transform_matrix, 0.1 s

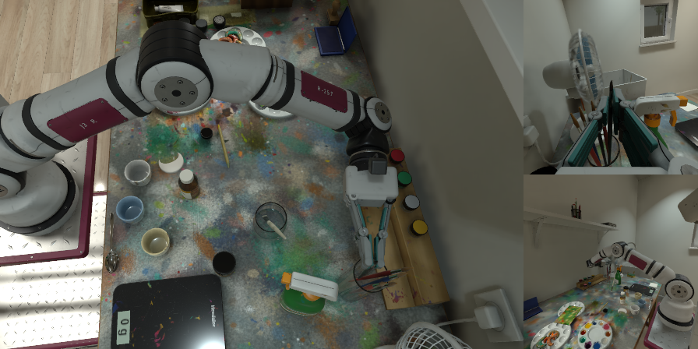R 957 -244 245, -18 -98 -8, -97 19 -14, 6. Camera 734 -356 824, 10 43 -90, 99 -12 5
matrix: -0.150 -0.972 -0.178 0.957 -0.052 0.188 -0.981 -0.244 0.987 -0.138 -0.079 0.245; gripper: 0.006

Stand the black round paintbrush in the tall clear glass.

matrix: -0.159 -0.971 -0.177 0.959 -0.059 0.189 -0.980 -0.242 0.986 -0.145 -0.087 0.218; gripper: 0.000
